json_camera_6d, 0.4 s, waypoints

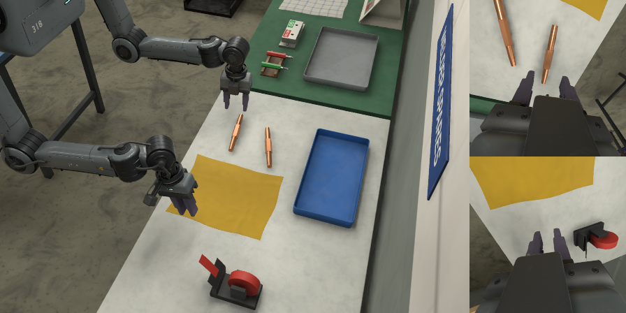R -126 142 1228, 25 72 64, 90 6 -42, 24. L 5 -170 1509, 0 68 73, -98 -14 14, 50. Base. Camera 1976, -1 -68 -73
{"right": {"position": [-0.126, 0.142, 1.228], "rotation": [0.348, -0.689, 0.636, 0.903, 0.065, -0.424], "gripper": 0.024}, "left": {"position": [0.005, -0.170, 1.509], "rotation": [-0.202, 0.716, -0.668, -0.979, -0.144, 0.141], "gripper": 0.050}, "base": [0.000, 0.000, 0.000]}

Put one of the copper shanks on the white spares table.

{"right": {"position": [-0.126, 0.190, 1.281], "rotation": [0.348, -0.689, 0.636, 0.903, 0.064, -0.424], "gripper": 0.024}, "left": {"position": [0.006, -0.111, 1.572], "rotation": [-0.210, 0.721, -0.661, -0.978, -0.151, 0.146], "gripper": 0.050}, "base": [0.000, 0.000, 0.000]}
